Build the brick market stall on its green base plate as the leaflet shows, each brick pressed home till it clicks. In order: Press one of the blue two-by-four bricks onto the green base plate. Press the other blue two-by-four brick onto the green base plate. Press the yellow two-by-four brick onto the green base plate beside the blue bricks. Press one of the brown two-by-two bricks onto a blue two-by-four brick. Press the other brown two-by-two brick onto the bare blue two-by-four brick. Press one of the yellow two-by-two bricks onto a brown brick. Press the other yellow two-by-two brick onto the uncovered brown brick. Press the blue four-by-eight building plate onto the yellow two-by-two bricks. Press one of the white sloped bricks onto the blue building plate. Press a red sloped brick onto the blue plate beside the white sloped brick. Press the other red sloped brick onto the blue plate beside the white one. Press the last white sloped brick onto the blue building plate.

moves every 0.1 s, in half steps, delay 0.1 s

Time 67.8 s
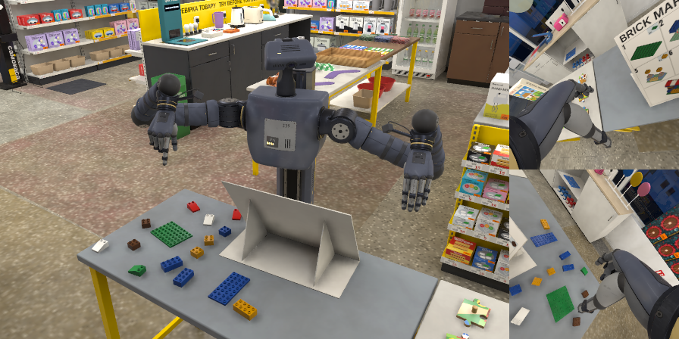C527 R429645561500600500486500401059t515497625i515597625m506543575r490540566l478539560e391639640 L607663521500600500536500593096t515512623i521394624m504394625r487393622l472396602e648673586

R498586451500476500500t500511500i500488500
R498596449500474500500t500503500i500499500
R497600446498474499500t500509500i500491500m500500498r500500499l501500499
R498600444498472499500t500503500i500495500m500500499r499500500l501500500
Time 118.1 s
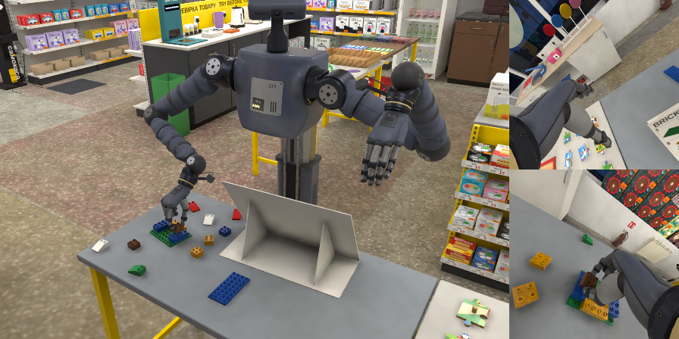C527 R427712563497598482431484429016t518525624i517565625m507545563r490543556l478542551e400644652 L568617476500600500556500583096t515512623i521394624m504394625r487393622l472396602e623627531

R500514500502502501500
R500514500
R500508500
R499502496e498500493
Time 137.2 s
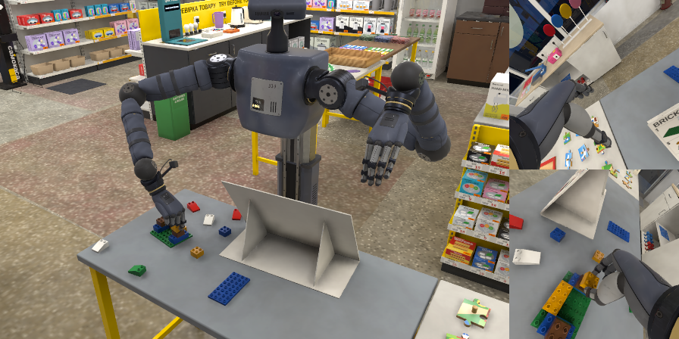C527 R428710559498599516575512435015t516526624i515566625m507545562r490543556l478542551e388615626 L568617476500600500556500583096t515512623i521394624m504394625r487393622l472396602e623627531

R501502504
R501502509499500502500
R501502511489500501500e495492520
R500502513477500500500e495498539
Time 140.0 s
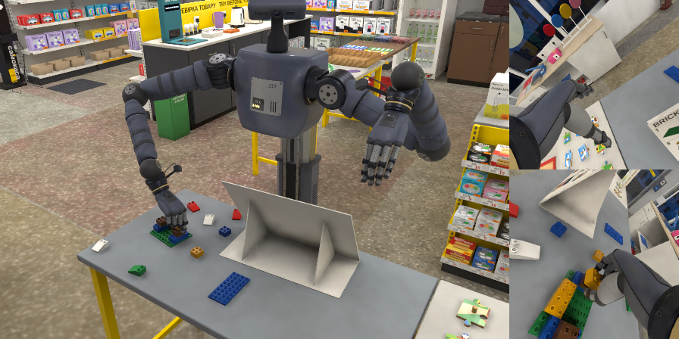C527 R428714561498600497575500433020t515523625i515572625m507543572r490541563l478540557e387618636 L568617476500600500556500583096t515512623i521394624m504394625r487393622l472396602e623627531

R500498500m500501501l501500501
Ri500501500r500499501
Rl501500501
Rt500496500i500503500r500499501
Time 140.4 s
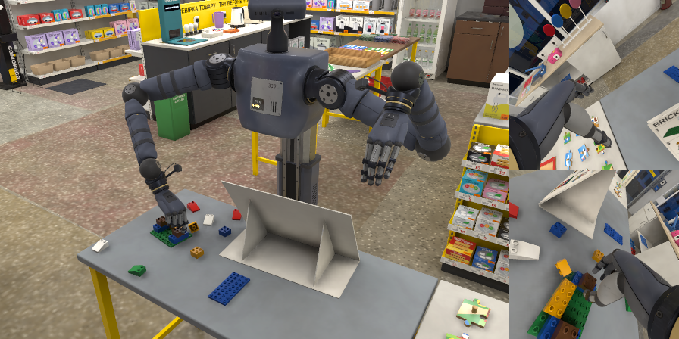C527 R428713561498600497575500433024t515520625i515574625m507543574r490541565l478540559e387618636 L568617476500600500556500583096t515512623i521394624m504394625r487393622l472396602e623627531

R500500500
hold
hold
Rt500497500i500503500
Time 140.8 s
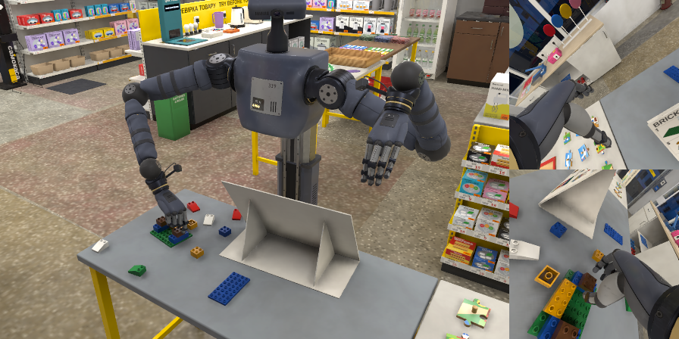C527 R428713561498600497575500433029t515516625i515577625m507543574r490540566l479539560e387618636 L568617476500600500556500583096t515512623i521394624m504394625r487393622l472396602e623627531

hold
R500498500i500503500
hold
hold
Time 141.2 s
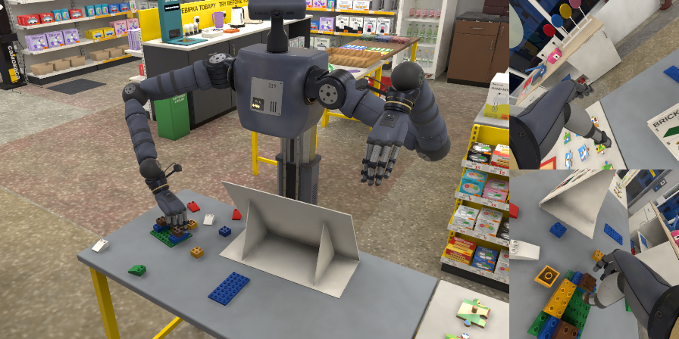C527 R428713561498600497575500433033t515514625i515580625m507543574r490540566l479539560e387618636 L568617476500600500557500583096t515512623i521394624m504394625r487393622l472396602e623627531

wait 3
R500492500t500504500i500497500
R500482500t501508499i501493500m500500498r500500498l500500498
R500474500t500503500i500498500m499500500r501500500l500499500
R501472503t500498500i500501500r500500501
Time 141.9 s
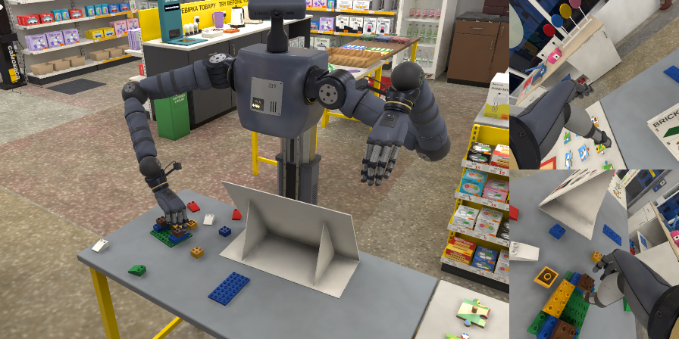C527 R428711561497600497575500434026t515519624i515576625m507544573r490540565l479539559e387617637 L568617476500600500556500583096t515512623i521394624m504394625r487393622l472396602e623627531

R504474512496500505500m500500501l500500501e494472513
R511480523490500509500
R518490534487502513500
R523500544485502514500e505510554
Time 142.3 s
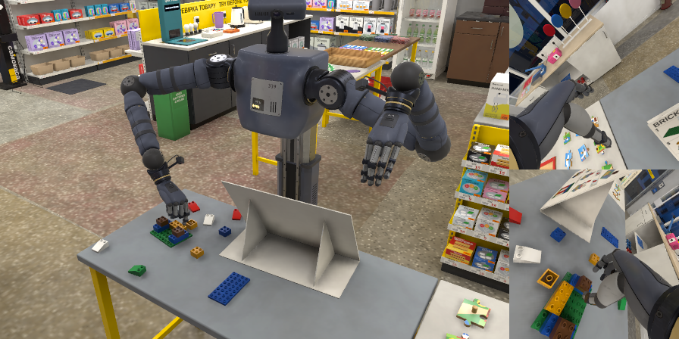C527 R429706564493599492574500433030t515516624i515578625m506543574r490540566l478539560e386612639 L568617476500600500557500583096t515512623i521394624m504394625r487393622l472396602e623627531

R526506549482500515500e514536577
R525512551479500518500e524550591
R524516553478502522500e530548586
R520524547477502524500e533546577
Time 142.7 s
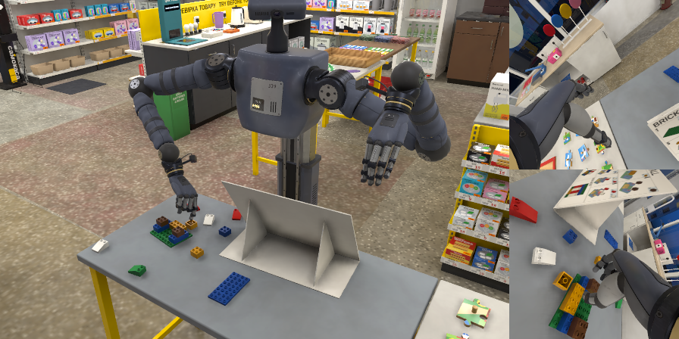C527 R434707574481596479574500433030t515516624i515578625m506543574r490540566l478539560e388618654 L568617476500600500556500583096t515512623i521394624m504394625r487393622l472396602e623627531

R517530536475502523500
R513530523478502520500
R507526515484502516500
R502518507490500511500
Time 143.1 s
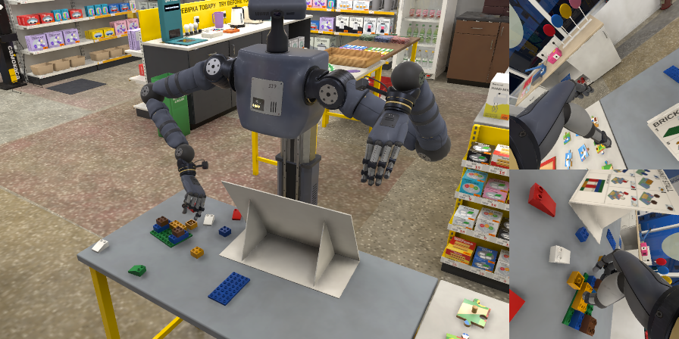C527 R437713580467588465572500431030t515516624i515578625m506543574r490540566l478539560e395627668 L568617476500600500556500583096t515512623i521394624m504394625r487393622l472396602e623627531

hold
hold
R501502498
R501514498
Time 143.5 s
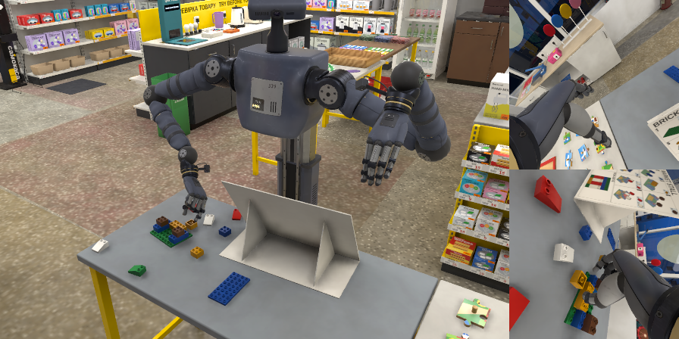C527 R437714581464585462572501431030t515516624i515578625m506543574r490540566l478539560e397630670 L568617476500600500556500583096t515512623i521394624m504394625r487393622l472396602e623627531

R501526498498500499500
R501530498
R500530500t500505500i500496500
R500524500t500506500i500495500
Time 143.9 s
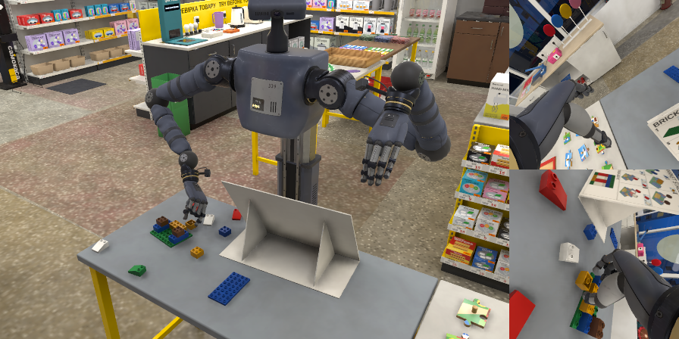C527 R437719580464585462572500431030t515516624i515578625m506543574r490540566l478539560e399633670 L568617476500600500557500583096t515512623i521394624m504394625r487393622l472396602e623627531

R500518500i500495500
R500510500t500505500i500495500
R500506500t500504500i500495500
R500504500t500504500i500495500
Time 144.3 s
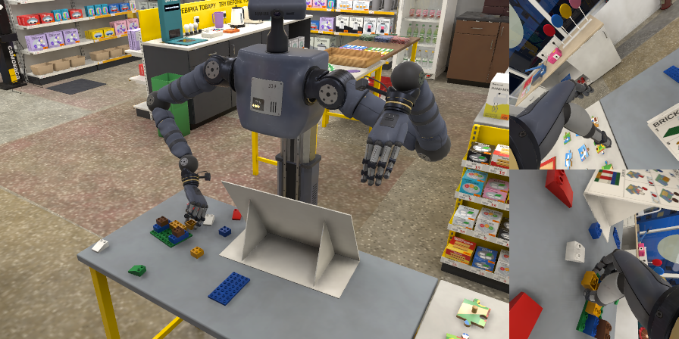C527 R437723580464585462572500431020t515523625i515571625m506543574r490540566l478539560e400636669 L568617476500600500556500583096t515512623i521394624m504394625r487393622l472396602e623627531

Rt500505500i500495500
Rt500502500i500499500
Rt501507498i501493498m500500499r500500499l501500499
Rt501514496i502486496m500500497r500500497l501500497
Rt502520494i503480494
R500494500m500500497r500500497l501500497
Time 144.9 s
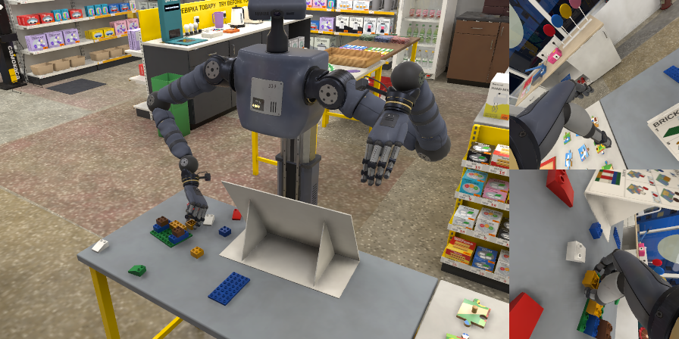C527 R437723580464585462572500431015t515526624i515568625m506544573r490540565l479539558e400636669 L568617476500600500556500583096t515512623i521394624m504394625r487393622l472396602e623627531

R500486500m500500497r500500497
R500478500m500500497r500500497l501500498
R500472500m500500497r500500497l500500498
R500470500
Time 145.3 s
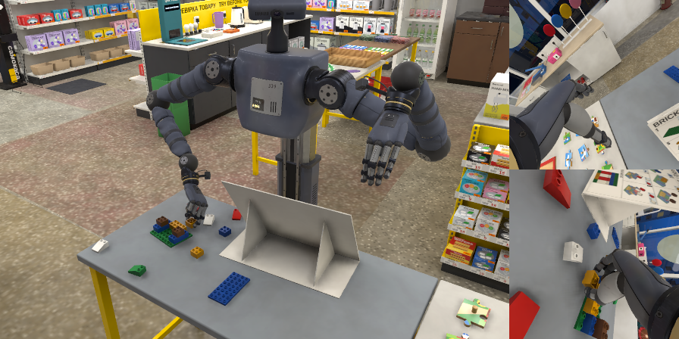C527 R437721580464585462572500431014t515526624i516567625m506544569r490540561l479539555e399634670 L568617476500600500556500583096t515512623i521394624m504394625r487393622l472396602e623627531

R499472502m500500497r500501497l500500498
R500482500
Rm500500497r500501498l500501498
hold
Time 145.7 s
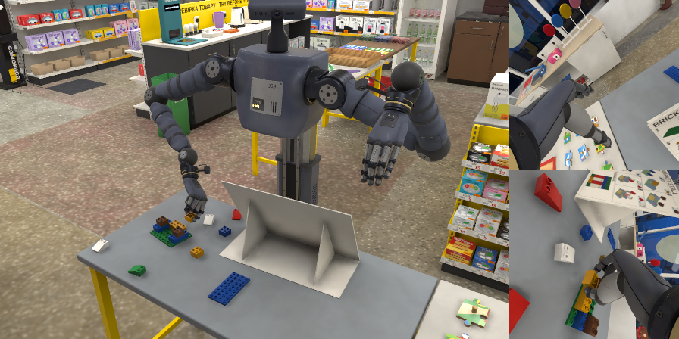C527 R437715580464585462572500431014t515526624i516567625m507544565r490540558l479539553e398631670 L568617476500600500556500583096t515512623i521394624m504394625r487393622l472396602e623627531

hold
R497494501500502494500m500501499r500501499l500501499
R497488503500504487500
R492484504499508478500
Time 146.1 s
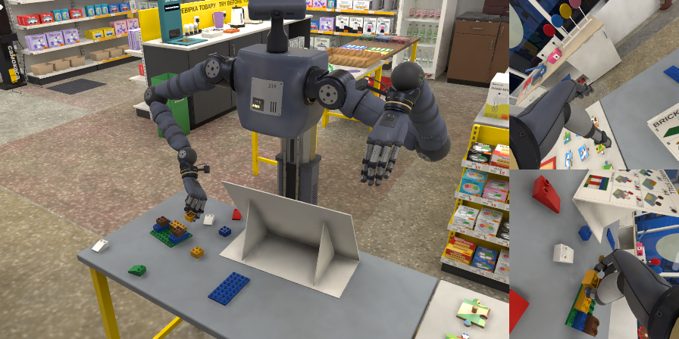C527 R437714581466586462572498430015t515526624i516567625m507544563r490541557l478541551e398630671 L568617476500600500556500583096t515512623i521394624m504394625r487393622l472396602e623627531

R489482507497512472500r499502499l500501500
R483482513498514468500
R479484518498514468500
R476488519499514466500
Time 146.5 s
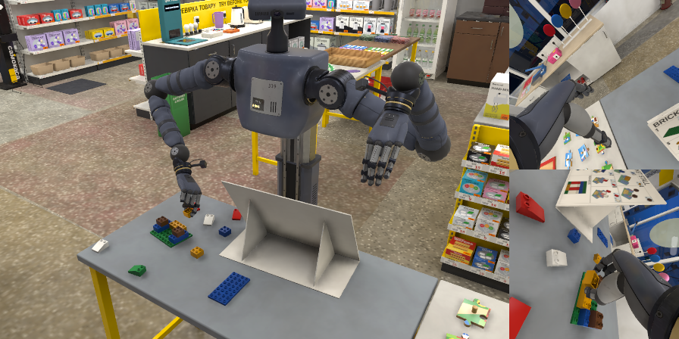C527 R435711583481591464564483425015t515526624i516567625m507545563r490543556l478542551e398626675 L568617476500600500557500583096t515512623i521394624m504394625r487393622l472396602e623627531

R478492520501514466500
R476494519501514466500
R476496519503516465500
R476498519503516465500
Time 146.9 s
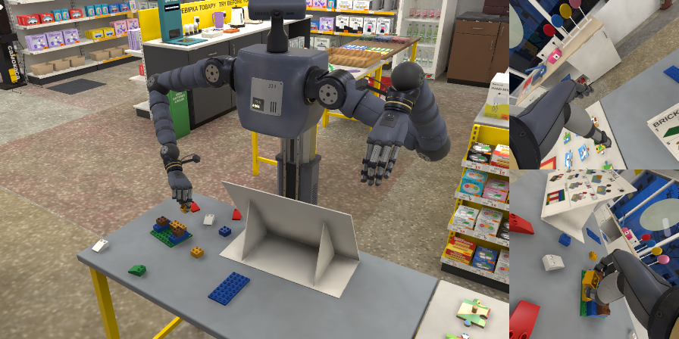C527 R431709587501594465549469419015t515526624i516567625m507545563r490543556l478542551e400622681 L568617476500600500557500583096t515512623i521394624m504394625r487393622l472396602e623627531

R477498518505514468500
R476500519505514466500
R475500519507514467500
R474500521507516467500
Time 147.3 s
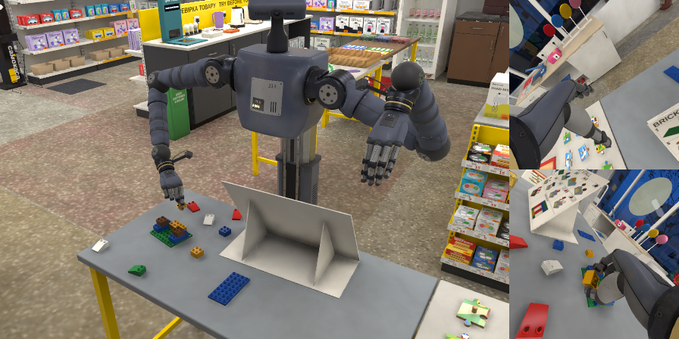C527 R426709591521592468531462413015t515526624i516567625m507545563r490543556l478542551e400619683 L568617476500600500556500583096t515512623i521394624m504394625r487393622l472396602e623627531

R476502519508514469500
R478506520509514467500
R476506519509514467500
R476508519511514468500
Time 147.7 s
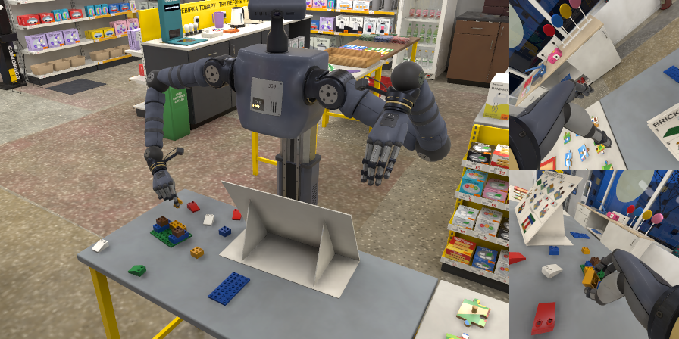C527 R422709595539587470512463408015t515526624i516567625m507545563r490543556l478542551e399618682 L568617476500600500556500583096t515512623i521394624m504394625r487393622l472396602e623627531

R478510520513512468500
R479512518513512468500
R480516516513512467500
R482520515515510467500
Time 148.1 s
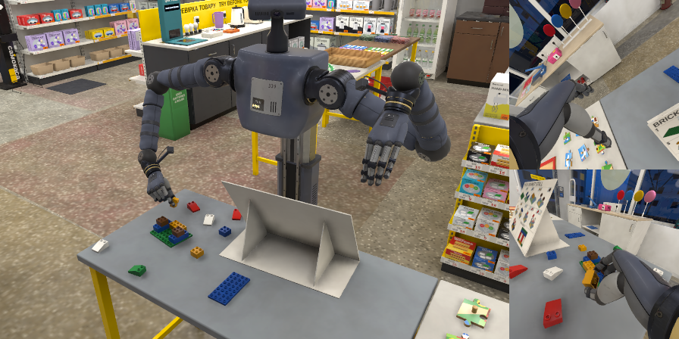C527 R418711599554579473498469405015t515526624i516567625m507545563r490543556l478542551e399619681 L568617476500600500556500583096t515512623i521394624m504394625r487393622l472396602e623627531

R485522514515510469500
R486524510515510469500
R489526507517510468500
R492522504517508470500
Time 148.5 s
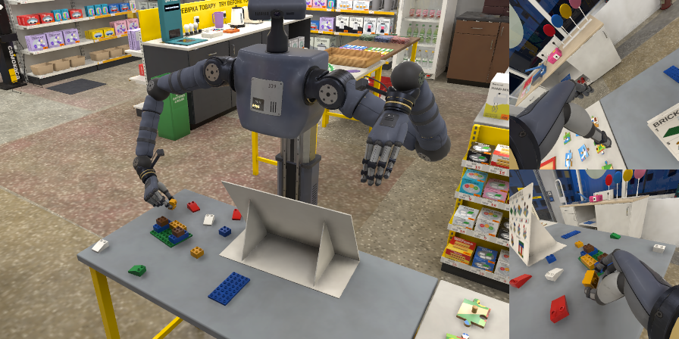C527 R415715602572565477483484403015t515526624i516567625m507545563r490543556l478542551e399625679 L568617476500600500557500583096t515512623i521394624m504394625r487393622l472396602e623627531

R496518501515506474500
R498514499512504479500
R500512500509504486500t503519494
R500514500504502493500
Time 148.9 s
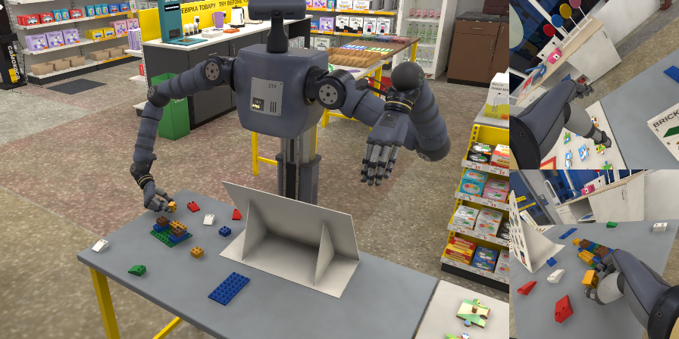C527 R415718602581554479477497403015t515526624i516567625m507545563r490543556l478542551e400631675 L568617476500600500556500583096t515512623i521394624m504394625r487393622l472396602e623627531

R500518500
R500518500
R500514500t501514497i501485496
R500508500t500505499i500495499
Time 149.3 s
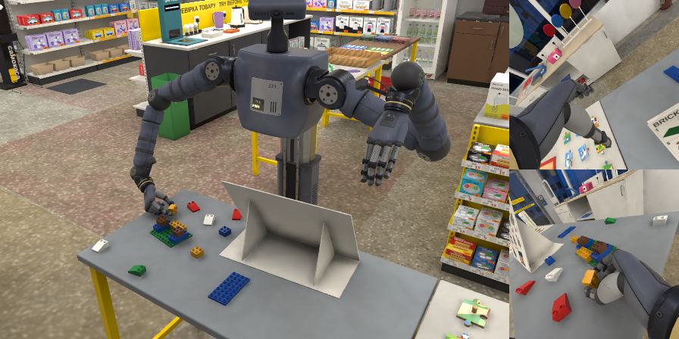C527 R415722602583552480476500403015t516527624i516567625m507545563r490543556l478542551e401634673 L568617476500600500556500583096t515512623i521394624m504394625r487393622l472396602e623627531

Rt500499500i500501500
Rt500498500i501502500
R502504501501500498500t500497500i501503500
Rt500496500i500504500
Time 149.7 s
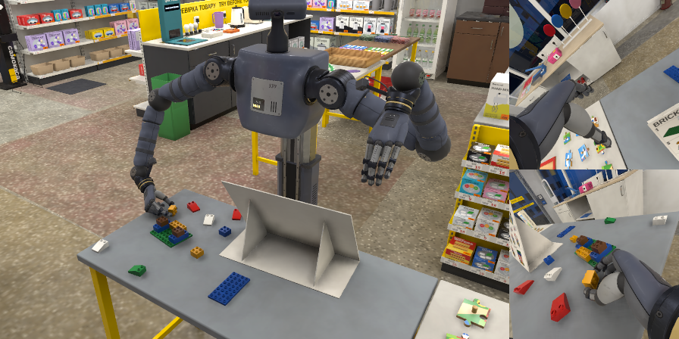C527 R415722602582553480476499403018t516524624i516570625m507545563r490543556l478542551e401634673 L568617476500600500556500583096t515512623i521394624m504394625r487393622l472396602e623627531

Rt500492500i500508500m500499505r500498504l500498503
Rt499493500m500498507l500498507
Rm500499507r500498507l500498506
Ri499501500m500500506r500500504l500499505
